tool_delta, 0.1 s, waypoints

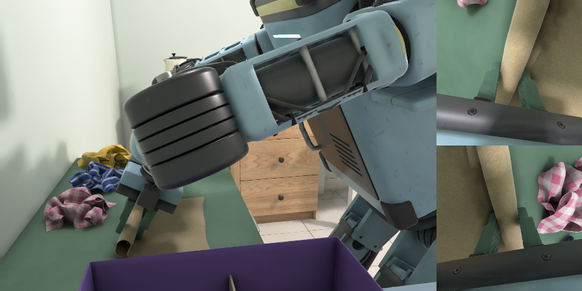R -191 350 759, -46 88 -11, -87 -48 -11, 27. L -181 350 645, -48 88 1, 87 48 11, 27. Base. Camera 1153, -1 28 96, 100 4 0

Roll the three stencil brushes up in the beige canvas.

R499495497466500497499 L500504495535500503498 B500500500
